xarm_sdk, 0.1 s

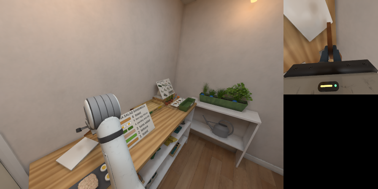R 700 -112 1056, 63 -13 -76, 77 -2 64, 12. Base. Camera -14 81 1597, 63 -69 -35, -74 -67 0
arm.set_servo_cartesian([700.4, -111.7, 1056.2, 140.0, 5.1, 84.1])
arm.set_gripper_position(93)
base.move(0.0, 0.0, 0.0)

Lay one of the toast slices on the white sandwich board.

arm.set_servo_cartesian([693.0, -79.6, 1050.9, 132.6, 0.0, 82.1])
arm.set_gripper_position(78)
base.move(-0.2, 0.0, 0.0)
